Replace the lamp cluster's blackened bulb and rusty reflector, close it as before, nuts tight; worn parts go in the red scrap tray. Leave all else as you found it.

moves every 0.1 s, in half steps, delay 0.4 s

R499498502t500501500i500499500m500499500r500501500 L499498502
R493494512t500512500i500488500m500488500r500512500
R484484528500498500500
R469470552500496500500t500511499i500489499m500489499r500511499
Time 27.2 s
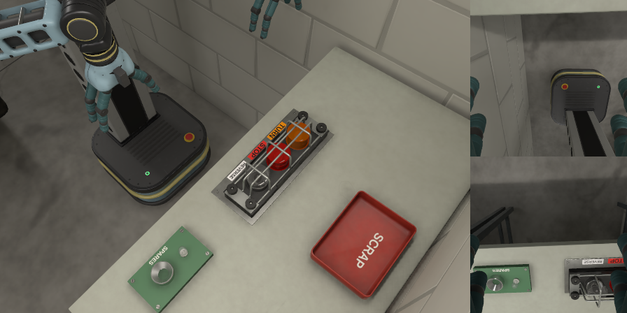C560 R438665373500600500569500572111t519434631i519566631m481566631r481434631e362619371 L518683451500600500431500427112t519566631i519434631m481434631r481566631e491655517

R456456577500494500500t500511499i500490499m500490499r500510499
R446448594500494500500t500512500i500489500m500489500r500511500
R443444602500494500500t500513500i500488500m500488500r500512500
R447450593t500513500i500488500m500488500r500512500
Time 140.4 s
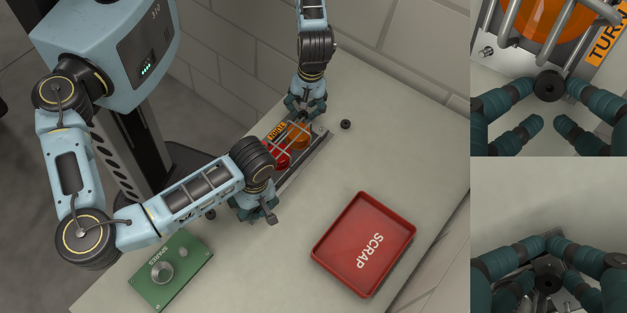C560 R502719337500600500410500456000t519490628i519505626m481518631r481482631e435664301 L537720406500600500407500536023t519520632i519481632m481487630r481513630e527658482

Li500516494
hold
hold
L492498507500454500500
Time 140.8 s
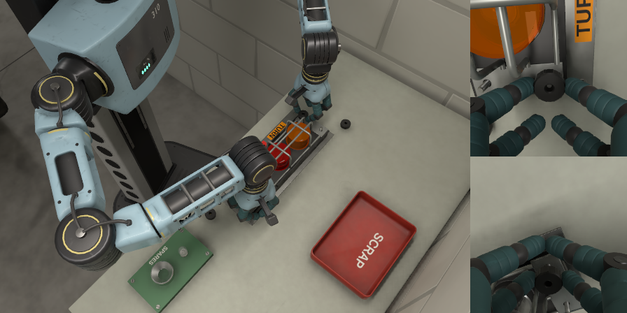C560 R502719336500600500410500456000t519490628i519505626m481518631r481481631e435663301 L539720405500600500431500573021t519519631i519482631m481492629r481508629e527658481

L486498509500408500500
L479498512500368500500e499500512
L476498509500354500500
L475498504500350500500
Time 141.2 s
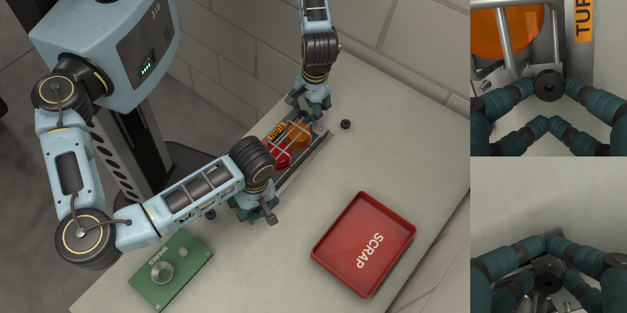C560 R502719337500600500410500456000t519490628i519505626m481518631r481481631e435663301 L539720405500600500432500573020t519518631i519482631m481494628r481506628e527658481

L476498499500358500500
L482498497500398500500
L488496499
L496492499
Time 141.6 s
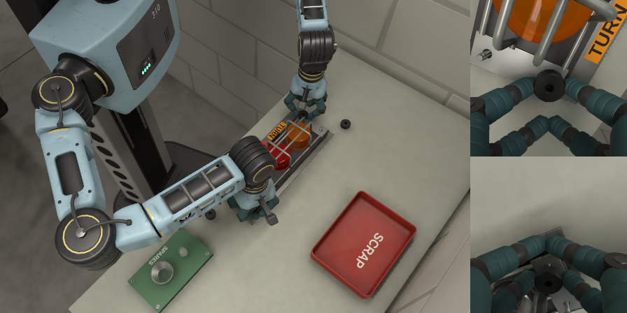C560 R502719337500600500410500456000t519490628i519505626m481518631r481481631e435664301 L536720407500600500402500521020t519519631i519482631m481494628r481506628e527658482

L497488500
L499490502
hold
hold
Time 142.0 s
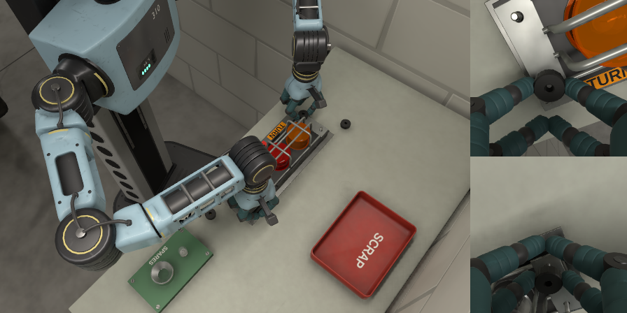C560 R502719337500600500410500456000t519490628i519505626m481518631r481481631e435664301 L533720406500600500409500458020t519519631i519482631m481494628r481506628e527659482

L499498502
hold
hold
R497486500500498500500 L500486503500496500500
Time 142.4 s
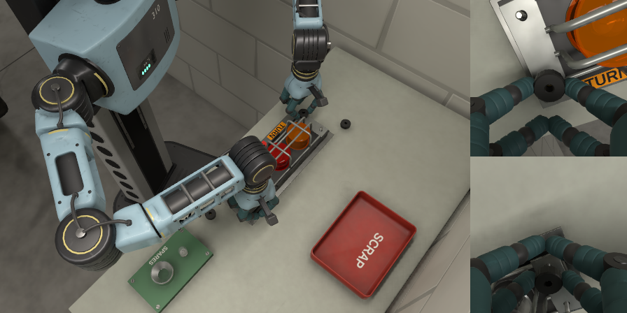C560 R502719337500600500410500456000t519490628i519505626m481518631r481481631e435664301 L533719406500600500410500456020t519519631i519482631m481494628r481506628e527658483

R494476495500494500500 L506476505500494500500
R483476480 L525476511
R470484460 L547486520e500488507
R454496441 L571496528
R446504431 L586504531
R451522439 L576520528
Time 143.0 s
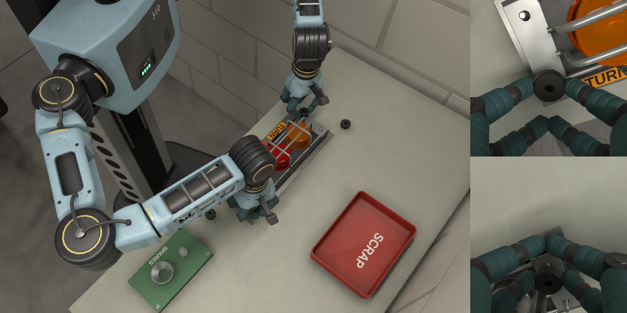C560 R502717336500600500411500455000t519490628i519505626m481518631r481481631e434663301 L534717406500600500411500455020t519519631i519482631m481494628r481506628e527658483

R463540456 L558538523
R479556475 L532554514
R491560488 L514562508
R497552498500500500500 L504554505500500497500
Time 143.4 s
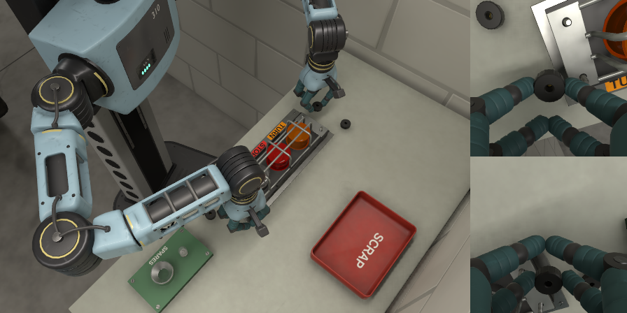C560 R496716328501600500411500454000t519490628i519505626m481518631r481481631e425662298 L544716410499600500411499454020t519519631i519482631m481494628r481506628e527657485

R499538502 L499540502t500493498i500512495m500505498r500496498
R498522503t500496501i500504501m500491497r500509497 L499522502t500498499i500504498m500502499r500498499
Rt500489502i500514503m500500499r500500499 Lt500501500i500499500m500499500r500501500
Rt500485503i500520504m500507500r500493500 L499504502t500503500i500497500m500497500r500503500
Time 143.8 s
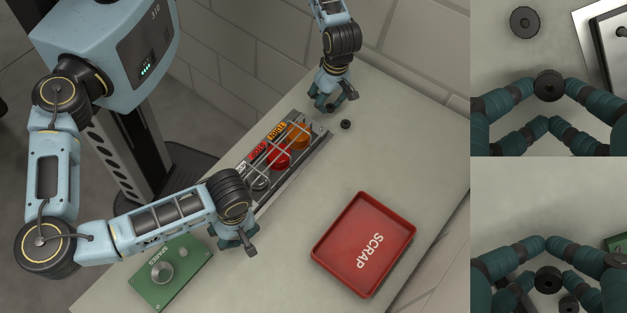C560 R492723322500600500411500454000t519490628i519505626m481518631r481481631e419663298 L551723412499600500411499454020t519519631i519482631m481494628r481506628e527660485

R499500502t500488502m500508500r500493500 Lt500505500i500495500m500495500r500505500
Rm500507500r500493500 Lt500509500i500492500m500485502r500514502
Ri500505501m500503500r500497500 Lt500505500i500494500m500485502r500515502
Lt500501500i500497500m500487502r500513502
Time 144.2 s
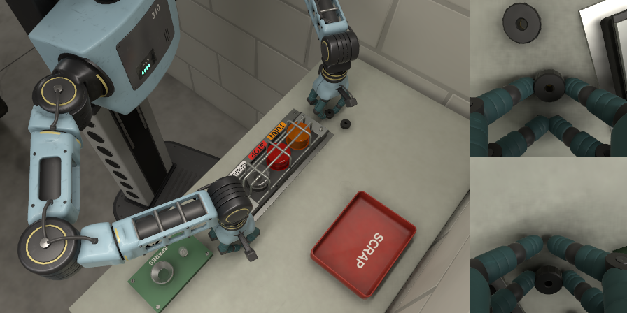C560 R492729322500600500411500454007t519486629i519509628m481519631r481481631e419665298 L552729412500600500411500454022t519520631i519481631m481493628r481507628e527662484

hold
Lm500496501r500504501
hold
hold
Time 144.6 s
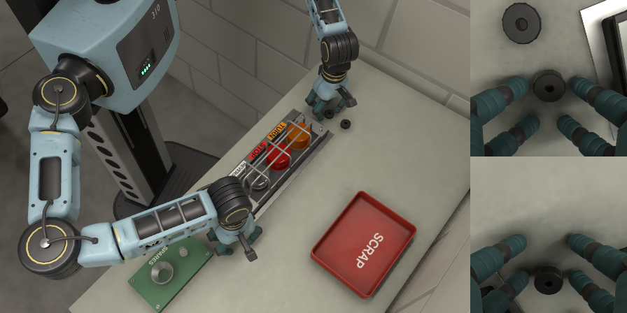C560 R492729322500600500411500454034t519474631i519525631m481526631r481474631e419665298 L552729412500600500411500454036t519527631i519475631m481482630r481518629e527662484

hold
L499478502
L499454502
L497422500e501464506
L496402499
L489394492500508500500
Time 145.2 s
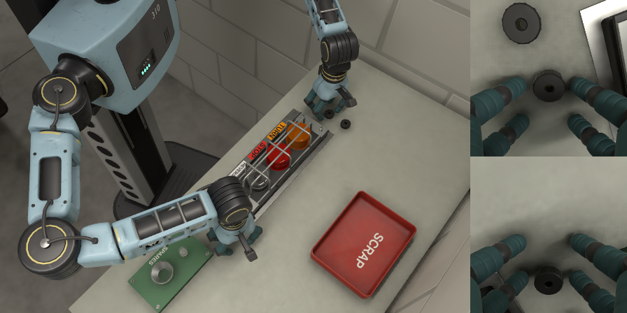C560 R492729322500600500411500454035t519474631i519526631m481526631r481474631e419665298 L552729412500600500411500454036t519526631i519474631m481475631r481525631e527662484

L480400480502520501500
L464422458502536501500
L449446441502552501500t500506500i500494500m500493500r500507500
L437468427500562500500t500518500i500482500m500481500r500519500
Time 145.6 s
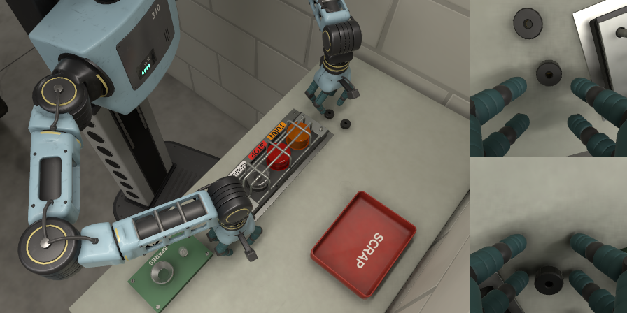C560 R492729322500600500411500454035t519474631i519526631m481526631r481474631e419665298 L551719412501600500411500454036t519526631i519474631m481475631r481525631e527658485

L433482419500568500500t500529500i500471500m500471500r500529500e502490432
L430490416499572502500t500529500i500470500m500470500r500530500e500492426
L428496415499572502500i500479499e496492420
L427496417499572502500
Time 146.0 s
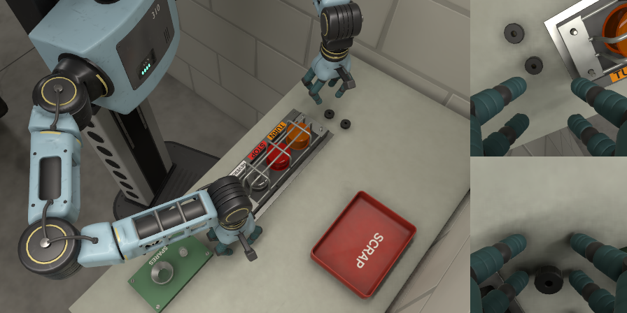C560 R492729322500600500411500454035t519474631i519526631m481526631r481474631e419665298 L547705407500600500405500470038t519527631i519473631m481473631r481527631e527653481

L429496418500572500500
L429494418500572500500
R499498502 L432496420497570500500
L441506432497560500500
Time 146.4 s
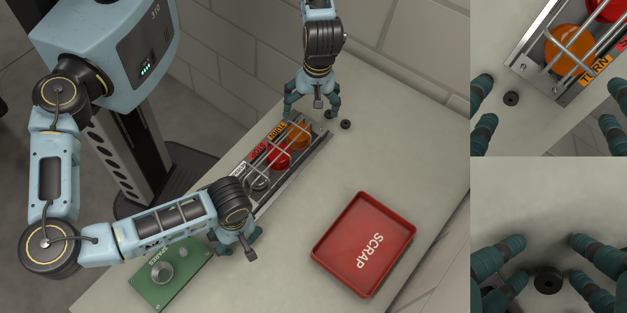C560 R492729322500600500411500454035t519474631i519526631m481526631r481474631e419665298 L536702393500600500400500509101t519559631i519442632m481442632r481557632e527651469

L455520447497546500500
L471546469500528500500
L485570487500514500500
L495584496e498536493
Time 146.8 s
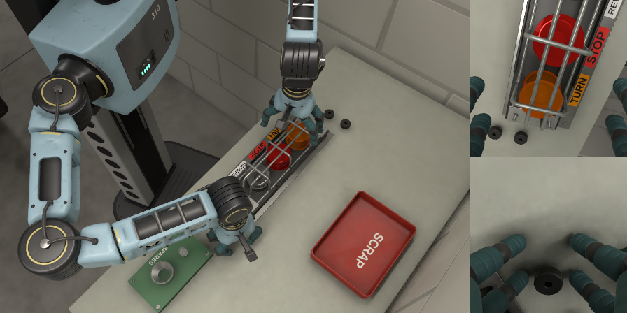C560 R492729322500600500411500454035t519474631i519526631m481526631r481474631e419665298 L524702379500600501413500548107t519562631i519438631m481439631r481561631e525651455

L497586500e498538499
L499574502e498530496
L498556503
L498534503
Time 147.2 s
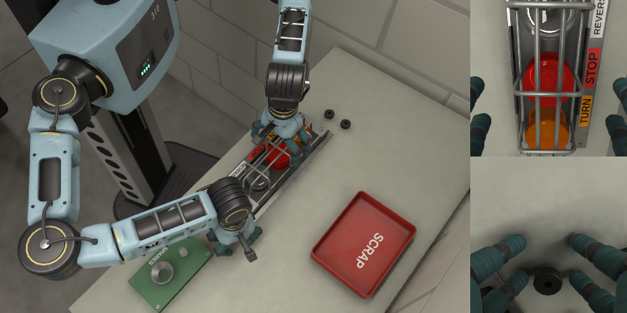C560 R492729322500600500411500454035t519474631i519526631m481526631r481474631e419665298 L518708372500600501425500566107t519562631i519438631m481439631r481561631e523654448

hold
hold
hold
L500498503
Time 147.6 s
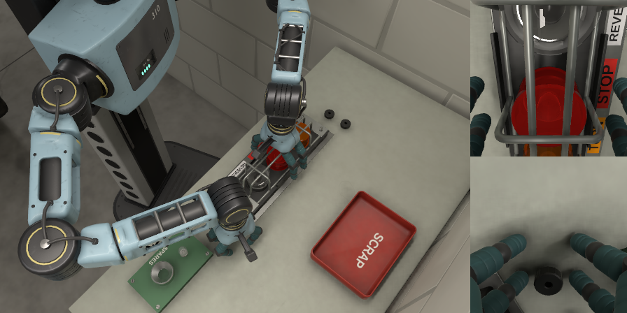C560 R492729322500600500411500454035t519474631i519526631m481526631r481474631e419665298 L518721371500600501425500566107t519562631i519438631m481439631r481561631e522659447

hold
L500498503498502499500t500488500i500512500m500511500r500489500
Lt500496501i500506501m500505501r500495501
Lt500490502i500517503m500517503r500483503
Lt500497499i500504499m500503499r500497499
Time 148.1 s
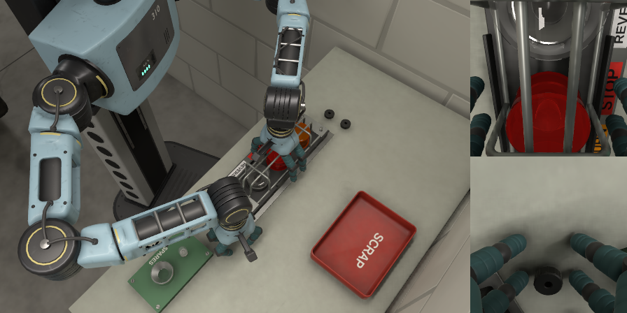C560 R492729322500600500411500454035t519474631i519526631m481526631r481474631e419665298 L518723371500600500425500566107t519562631i519438631m481439631r481561631e522660447

Lt500499499i500497499m500497499r500504499
Lt500498500i500507500m500506500r500493500
Lt500488502i500523502m500521502r500477502
L499498502499498502500t500478501i500536499m500535499r500464499
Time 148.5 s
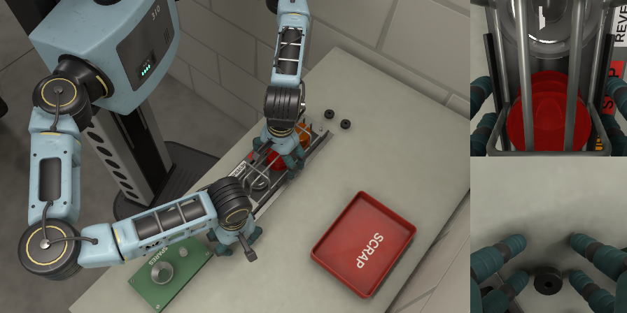C560 R492729322500600500411500454035t519474631i519526631m481526631r481474631e419665298 L518723371501600500426500567089t519553633i519448633m481448633r481553633e523660448

L499494502
L498488503r500466498
L498482503500500500500
L498478503
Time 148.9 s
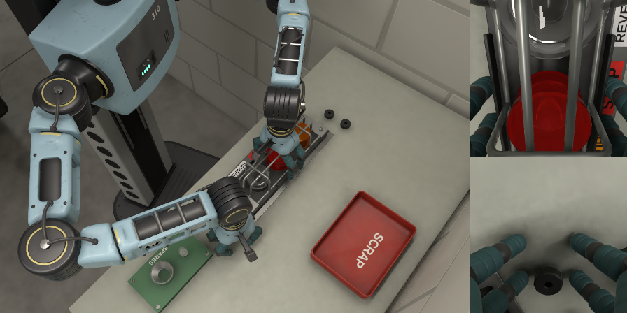C560 R492729322500600500411500454035t519474631i519526631m481526631r481474631e419665298 L518723371501600500426501567086t519552632i519449632m481449632r481552632e523660448

L498476503
L498472503
L499472502
L499472502
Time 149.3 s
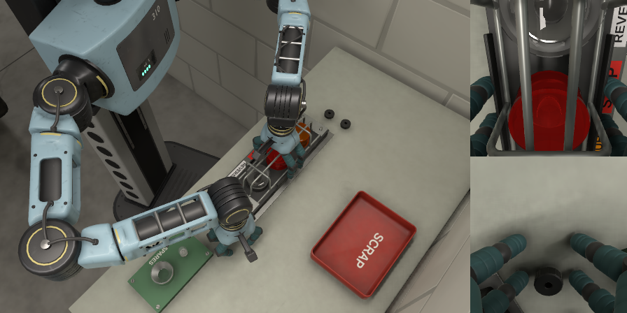C560 R492729322500600500411500454035t519474631i519526631m481526631r481474631e419665298 L518722371500600500425500566086t519551632i519449632m481449633r481551632e523660448

L499468502
L498456503
L501446506
L504442508500498500500
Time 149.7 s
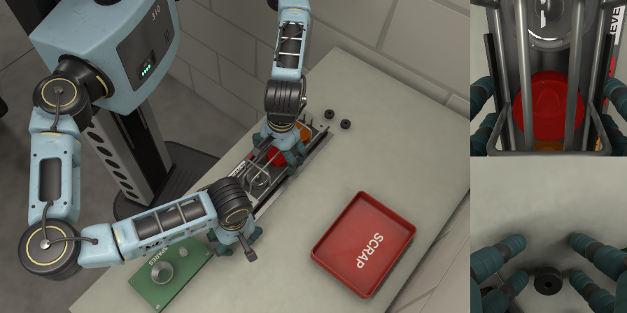C560 R492729322500600500411500454035t519474631i519526631m481526631r481474631e419665298 L518718371500600500425500566086t519551632i519449632m481449633r481551632e523658448

L511446513500494500500
L519454519500488500500
L527466527500480500500e507484520
L538480536500474500500e509486532
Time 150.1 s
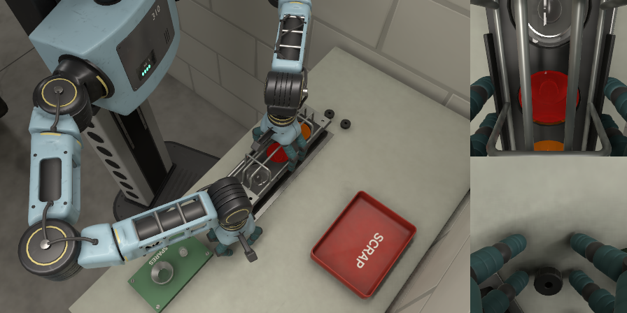C560 R492729322500600500411500454035t519474631i519526631m481526631r481474631e419665298 L518711371500600500425500566086t519551632i519449632m481449633r481551632e523656448

L551492545500468500500
L563500553500462500500
L569500561500456500500
L573502563500454500500
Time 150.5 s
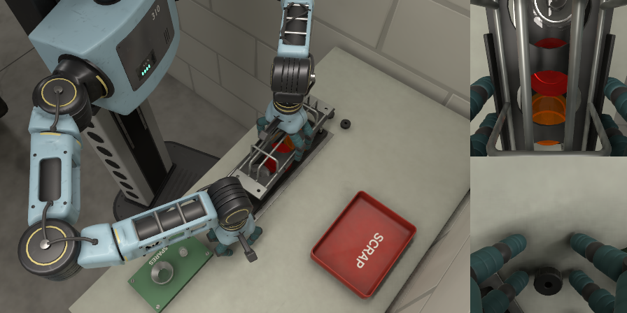C560 R492729322500600500411500454035t519474631i519526631m481526631r481474631e419665298 L521704374500600500420500561085t519551632i519449632m481449633r481551632e524653451

L574504564500454500500
L574504564500454500500
L574504564501454498500e505500548
L574502564501452498500e504500542
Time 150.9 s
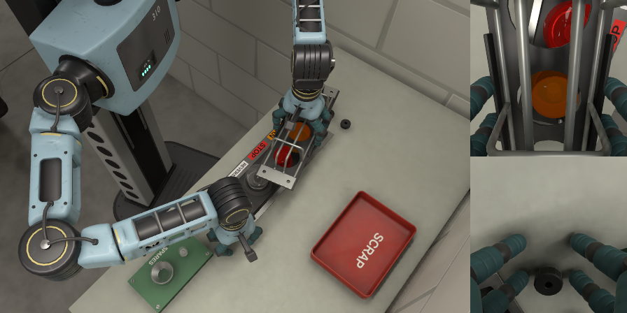C560 R492729322500600500411500454035t519474631i519526631m481526631r481474631e419666298 L532705382500600500409500542085t519551632i519449632m481449633r481551632e526652458

L574502564501452498500e502496538
L574504564500452500500
L574504564500454500500
L574502564500454500500
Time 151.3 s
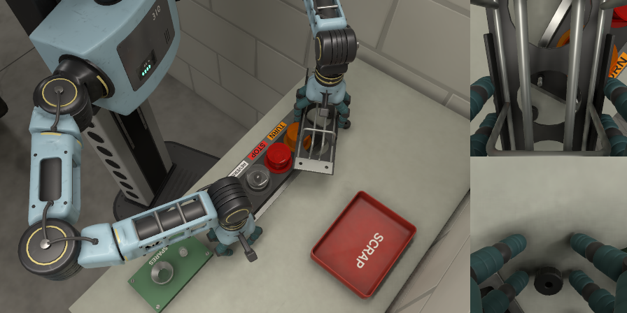C560 R492729322500600500411500454035t519474631i519526631m481526631r481474631e419665298 L545706392500600500401500516085t519551632i519449632m481449633r481551632e527653467

L574502564501454498500
L574504564501454498500
L571508562501456498500
L565514557501458498500
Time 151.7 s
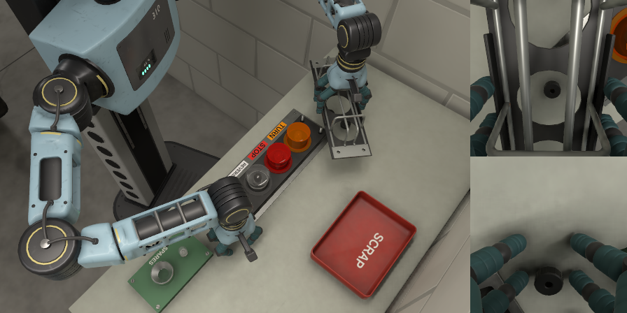C560 R492729322500600500411500454035t519474631i519526631m481526631r481474631e419665298 L557707403499600500401499489085t519551632i519449632m481449633r481551632e528653473

L557522551501464498500
L546534542501470498500
L535546530498478499500e500516497
L523560522498484499500e502524491
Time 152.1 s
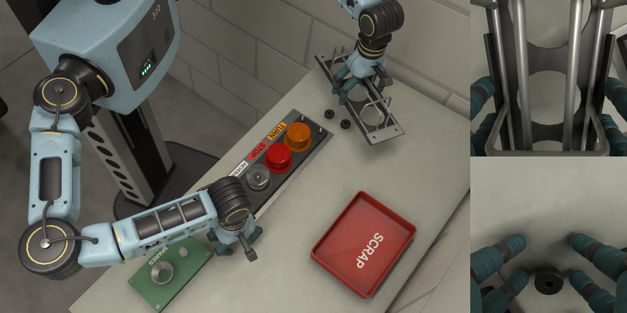C560 R492729322500600500411500454035t519474631i519526631m481526631r481474631e419665298 L570709413499600500407499463085t519551632i519449632m481449633r481551632e528654477

L514564515498490499500e499524494
L506564509501494498500e499528487
L500554503e498524489
L497538500e499518487
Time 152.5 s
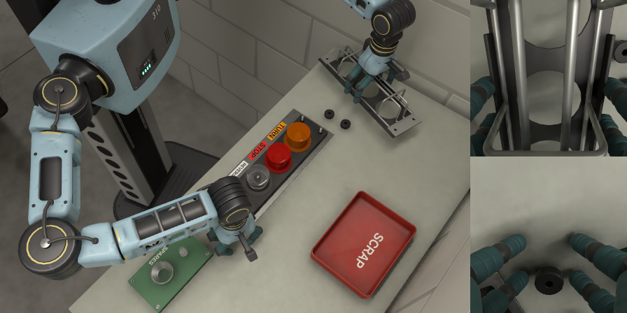C560 R492729322500600500411500454035t519474631i519526631m481526631r481474631e419665298 L578715419499600500415499448085t519551632i519449632m481449633r481551632e528657477

L496524502e499512494
L496510502e500506497
L497506500t500490501i500517501m500517501r500483501e499506494
L499502502t500499500i500499500m500499500r500499500e498502496
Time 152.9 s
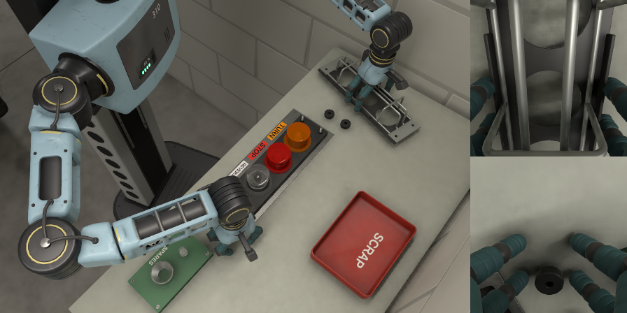C560 R492729322500600500411500454035t519474631i519526631m481526631r481474631e419665298 L580726420500600500416500445085t519551632i519449632m481449633r481551632e528661476

Lt500502500i500498500m500498500r500502500
Lt500504500i500496500m500496500r500504500
Lt500508500i500493500m500493500r500508500
Lt500508500i500492500m500492500r500508500
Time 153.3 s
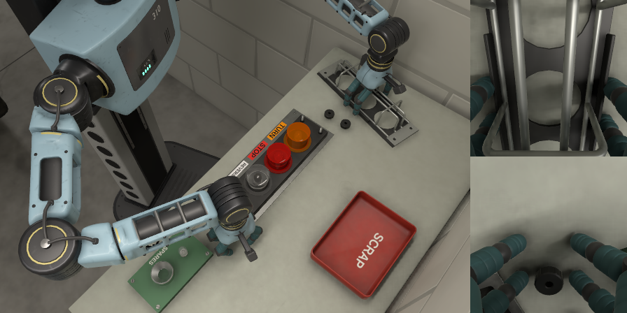C560 R492729322500600500411500454035t519474631i519526631m481526631r481474631e419665298 L580729420500600500416500445086t519551632i519449632m481449633r481552632e528663476

Li500495499m500495499r500505499
Lt500502499i500497499m500497499
R497496500 Lr500501499
R497478500
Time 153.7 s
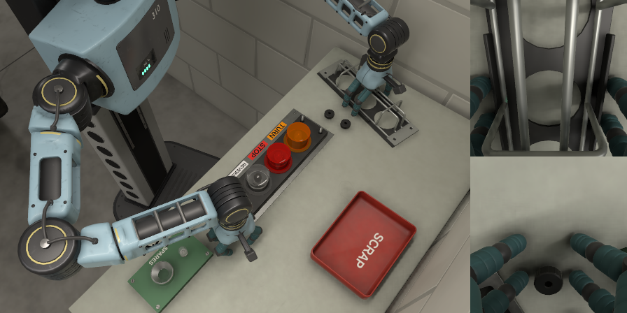C560 R492729322500600500411500454035t519474631i519526631m481526631r481474631e419665298 L580729420500600500416500445100t519558632i519442632m481443632r481558632e527663476

R499454502t500493500i500507500m500506500r500494500
R503430510500504500500t500489500i500511500m500511500r500489500
R509418522500510500500
R524424545500524500500e544478505
R541440570500536500500
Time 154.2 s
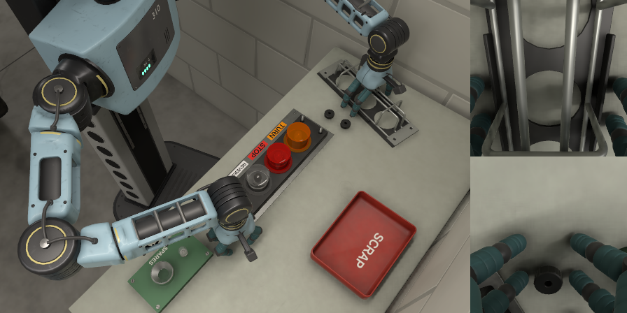C560 R492728322500600500411500454035t519474631i519526631m481526631r481474631e419665298 L580729420500600500416500445107t519562631i519438631m481438631r481561631e527663476

R556458596500550500500
R566472616500560500500
R571478626500566500500
R575478632500570500500
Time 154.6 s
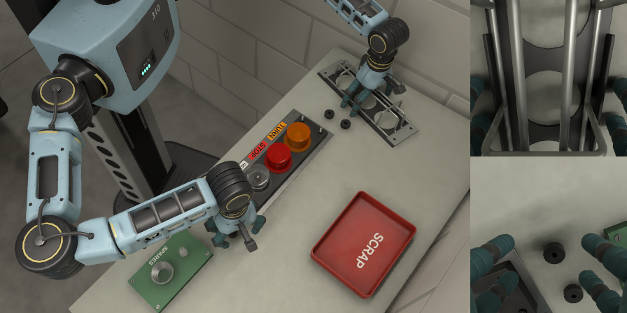C560 R493716325501600500409500459055t519464631i519536631m481536631r481464631e421662298 L580729420500600500416500445107t519562631i519438631m481438631r481562631e527663476

R575478632501570498500
R575478632501570498500
R573478630501570498500
R573478628501570498500
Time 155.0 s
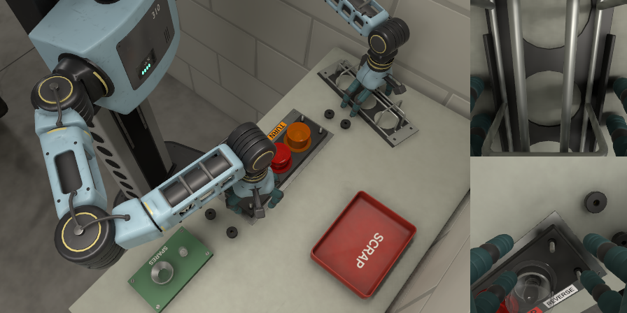C560 R504711342500600500401500489057t519463631i519537631m481537631r481463631e438661302 L580729420500600500416500445107t519562631i519438631m481438631r481562631e527663476

R569480622501566498500
R563486611501560498500
R549504588500548497500
R534524562500534497500
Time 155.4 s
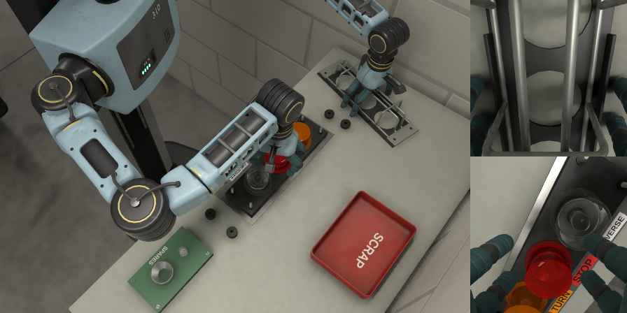C560 R517707363499600499404500528057t519463631i519537631m481537631r481463631e458661315 L580729420500600500416500445107t519562631i519438631m481438631r481562631e527662476

R520546534500520497500
R508562513
R500564503
R498556499
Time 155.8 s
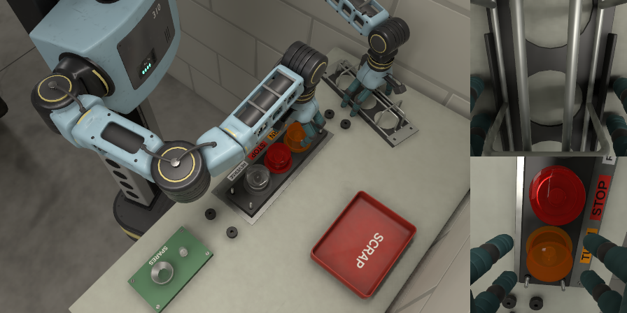C560 R528705382499600500420499559057t519463631i519537631m481537631r481463631e472659331 L580729421500600500416500445107t519562631i519438631m481438631r481562631e527662476

R498536499501500498500
hold
hold
hold
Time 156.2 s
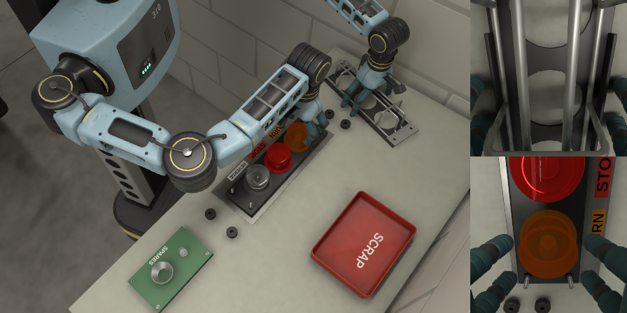C560 R531714386499600499425500566057t519463631i519537631m481537631r481463631e474663336 L580729421500600500416500445107t519562631i519438631m481438631r481562631e527662476

hold
hold
hold
R497498498
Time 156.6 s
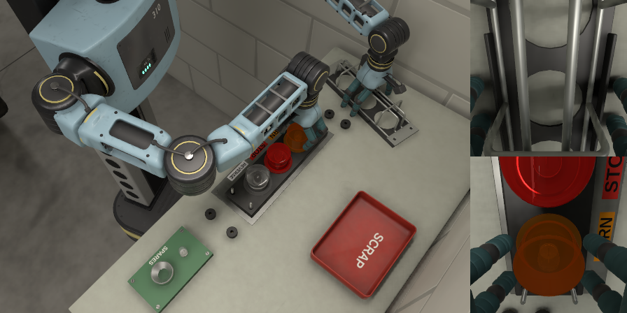C560 R531718386500600500425500566057t519463631i519537631m481537631r481463631e473665336 L580729421500600500416500445107t519562631i519438631m481438631r481562631e527662476

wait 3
R494500498500502500500t500505500i500495500m500495500r500505500
hold
Rt500505500i500495500m500495500r500505500
Rt500505500i500495500m500495500r500505500
R497498498t500505500i500495500m500495500r500505500
R497496498500498500500m500495500r500505500
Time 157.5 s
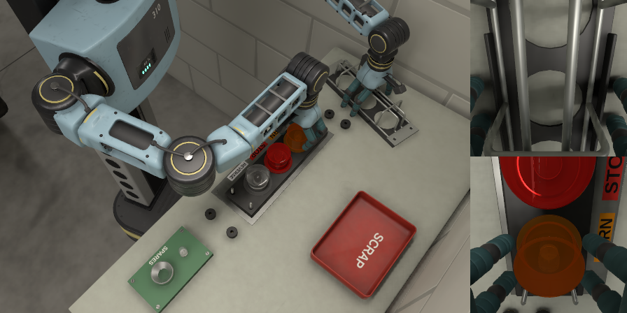C560 R531718386500600500425500566053t519466631i519535631m481535631r481465631e473665335 L580729421500600500416500445107t519562631i519438631m481438631r481562631e527662476

R497484498t500501500i500497500
R497470498t500504499i500492498m500491498r500508498
R498450499t500508498i500487497m500486497r500513497
R499436494r500513497
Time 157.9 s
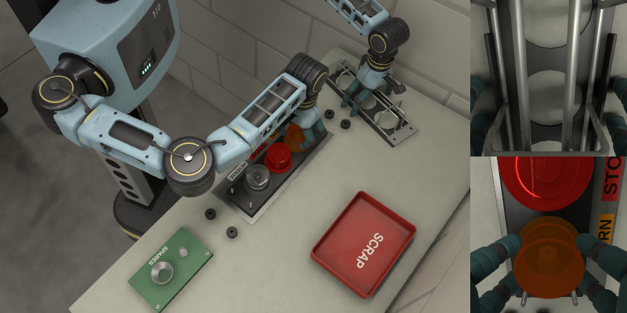C560 R530718386500600500426500567042t519471631i519530631m481531631r481469631e473665335 L580729421500600500416500445107t519562631i519438631m481438631r481562631e527662476

R505434484
R511442468
R525470446
R533498428
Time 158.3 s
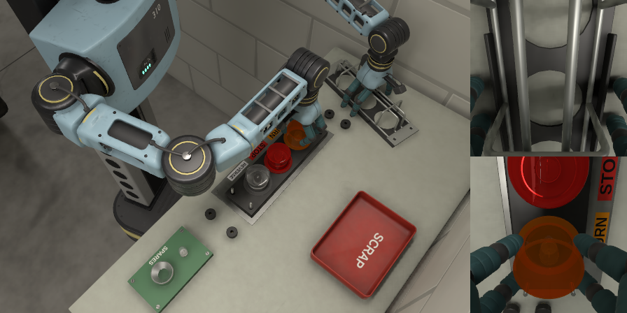C560 R530713386500600500425500566039t519472630i519528631m481530631r481470631e473664335 L580729420500600500416500445107t519562631i519438631m481438631r481562631e527662476

R540524415
R542538409
R542548409
R537552416
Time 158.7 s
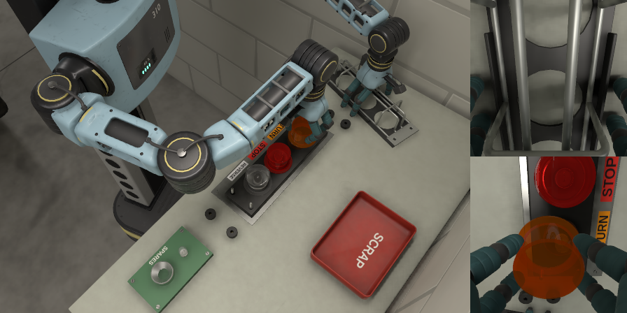C560 R533705380500600500425500566039t519472630i519528631m481530631r481470631e473659334 L580729421500600500416500445107t519562631i519438631m481438631r481562631e527662476

R526558437
R517562460
R507552480
R502538491
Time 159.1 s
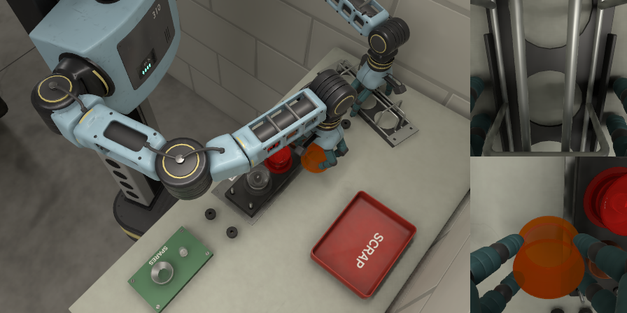C560 R540711365499600500425499566039t519472630i519528631m481530631r481470631e472661332 L580729420500600500416500445107t519562631i519438631m481438631r481562631e527662476

R498520499
R497510500t500505499i500492498m500490498r500509498
R497506500t500502500i500497500m500497500r500503500
Rt500499500i500501500m500501500r500499500
